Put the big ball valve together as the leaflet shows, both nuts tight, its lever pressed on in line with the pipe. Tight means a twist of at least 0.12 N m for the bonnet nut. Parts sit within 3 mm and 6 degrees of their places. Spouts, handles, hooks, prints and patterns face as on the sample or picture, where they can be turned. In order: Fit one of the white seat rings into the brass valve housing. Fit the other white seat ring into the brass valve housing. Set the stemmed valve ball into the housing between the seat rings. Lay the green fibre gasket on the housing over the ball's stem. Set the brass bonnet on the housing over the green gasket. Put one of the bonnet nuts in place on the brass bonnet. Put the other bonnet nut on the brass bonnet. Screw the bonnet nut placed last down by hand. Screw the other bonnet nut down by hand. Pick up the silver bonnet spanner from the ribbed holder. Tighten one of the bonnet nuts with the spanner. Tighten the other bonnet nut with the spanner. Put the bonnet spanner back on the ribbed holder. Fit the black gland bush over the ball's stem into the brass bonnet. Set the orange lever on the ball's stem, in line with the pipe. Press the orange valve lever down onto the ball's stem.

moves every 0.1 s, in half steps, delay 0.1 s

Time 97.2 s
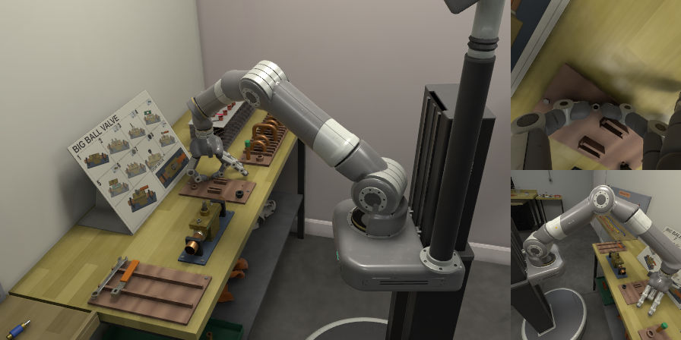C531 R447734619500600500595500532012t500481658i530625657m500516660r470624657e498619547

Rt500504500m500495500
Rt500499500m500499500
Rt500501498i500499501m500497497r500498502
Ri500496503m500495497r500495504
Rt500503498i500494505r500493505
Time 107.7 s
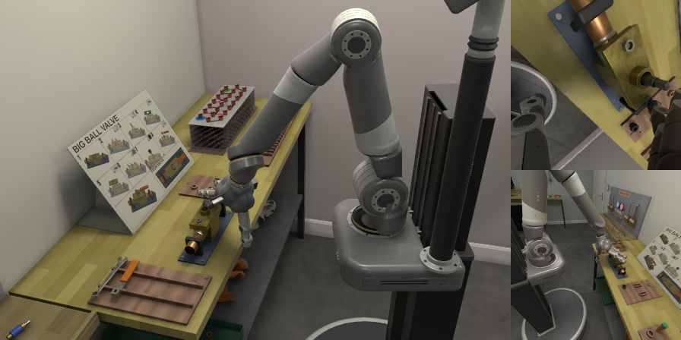C531 R470719539478593531447462576152t500407676i530621661m500595676r470624657e547579508

R488500459
R463500475i500503497
R457504502i500501499
R472506523
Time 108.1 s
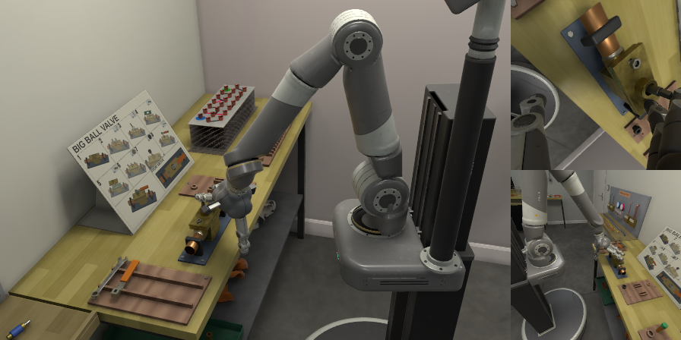C531 R466719533478592531447461576152t500407676i530620661m500590678r470624657e546579507

R494504538i500504497m500499500
R517500534m500501500
R533502525i500505496
R542500506i500504497m500498501
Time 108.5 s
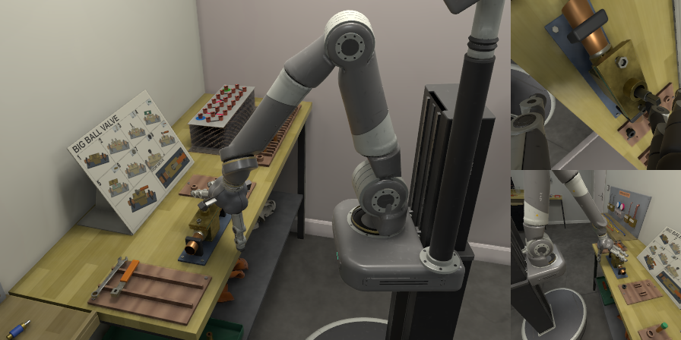C531 R466720539478592531446462575152t500407676i530622660m500594677r470624657e543580508

R537498481m500494502
R514498464m500493502
R486500460m500494502
R463500475m500498501
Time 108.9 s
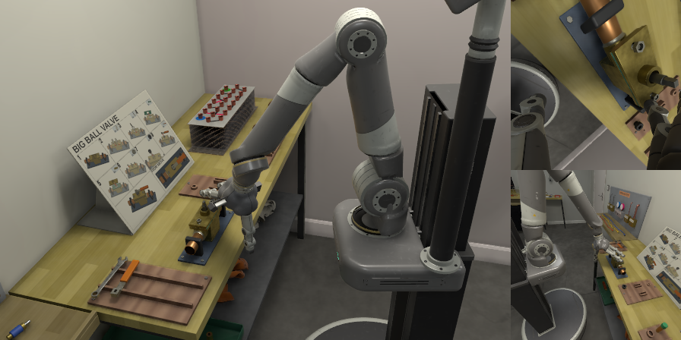C531 R472719535479593531448462576152t500407676i530624657m500590678r470624657e549579508

R451502496
R472504523m500504499
R495504540m500503499
R515502535m500502499
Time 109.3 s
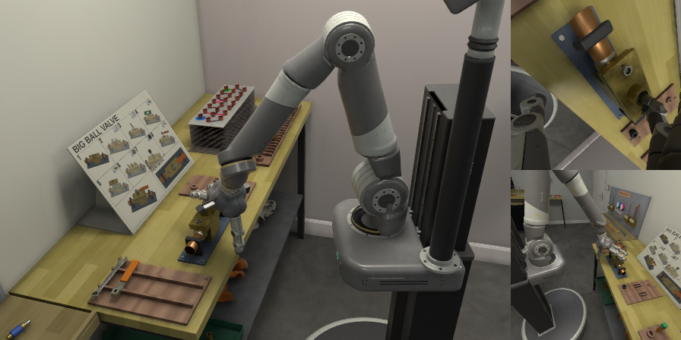C531 R464720535478592531447462575152t500407676i530625657m500589679r470624657e543580507

R532502523m500501499
R541500504
R537498481m500496502
R514498464m500494503
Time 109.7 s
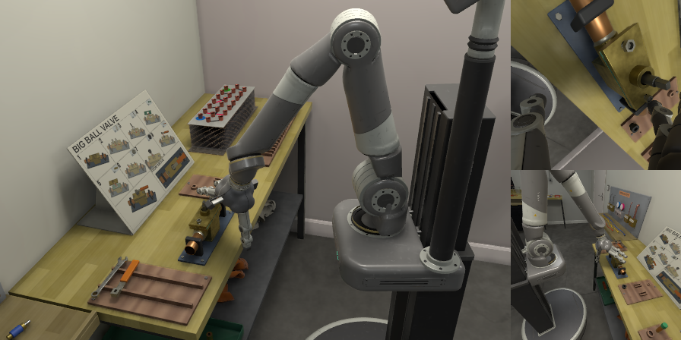C531 R470720538478593531447462576152t500407676i530625657m500595676r470624657e546579508

R487498461m500495503
R465500479m500497501
R459504501
R472504523
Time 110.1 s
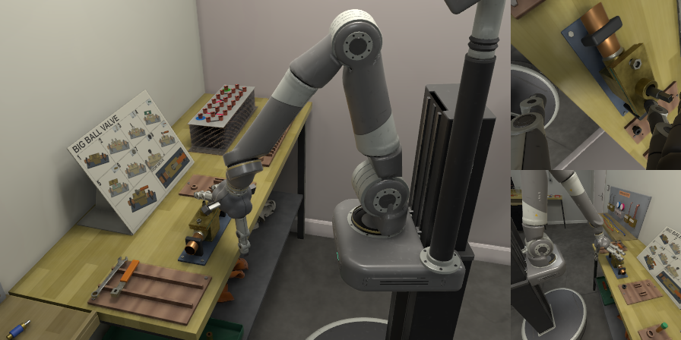C531 R466719533478592531447462576152t500407676i530625657m500591678r470624657e546579507

R494502538
R517500534m500501500
R533502525
R540500502
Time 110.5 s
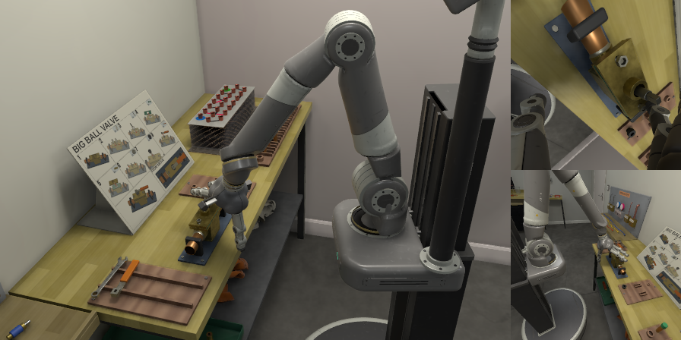C531 R466720539478592531446462575152t500407676i530625657m500594677r470624657e544580508

R536498479m500495502
R512498465m500494503
R487500461m500494502
R466502478m500498501
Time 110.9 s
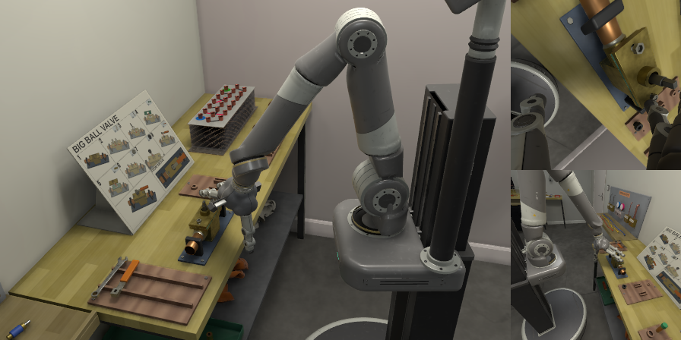C531 R471719534478592531447462576152t500407676i530625657m500591678r470624657e549579508

R459504501m500499500
R472504523
R494502538
R515500535
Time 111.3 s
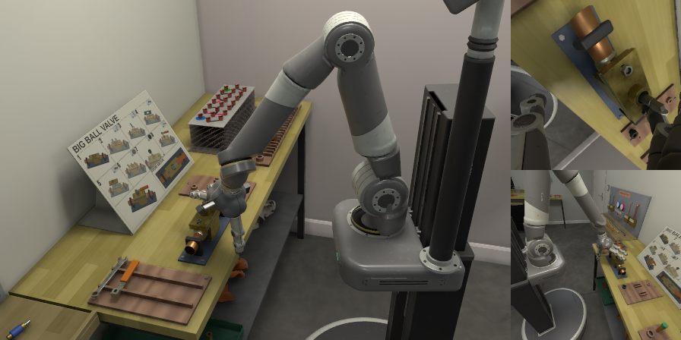C531 R464720535478592531446462575152t500407676i530625657m500589678r470624657e543580507

R533502525m500501500
R540500502m500498501
R537498481
R514498464m500494503
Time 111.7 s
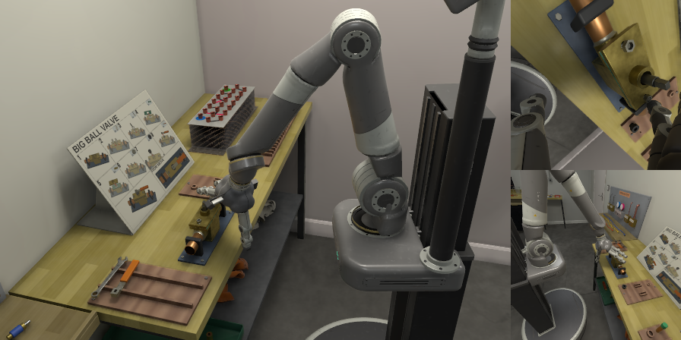C531 R470719538478593531447462576152t500407676i530625657m500594677r470624657e547579508

R487500461m500495502
R465500479m500499500
R459502501
R473504522
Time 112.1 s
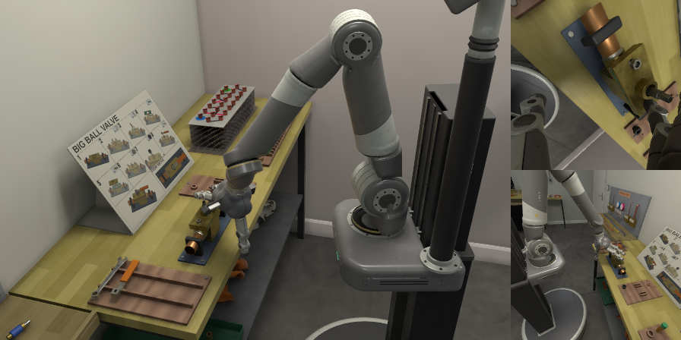C531 R466719533478592531447462576152t500407676i530625657m500590678r470624657e546579507

R492504534
R502500527
Rm500501500
hold
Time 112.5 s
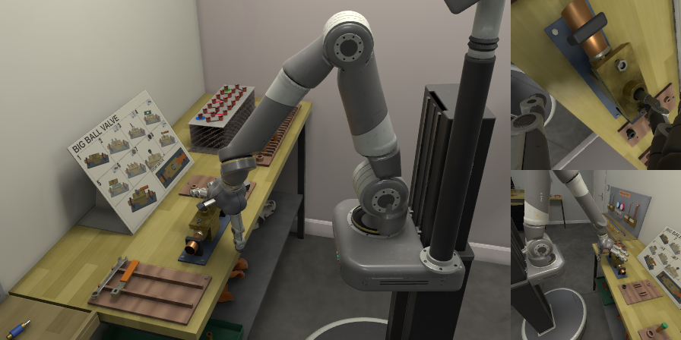C531 R464720538478593531446462575152t500407676i530625657m500591678r470624657e542580508

hold
R516500507
R530500513m500498501
R539500500
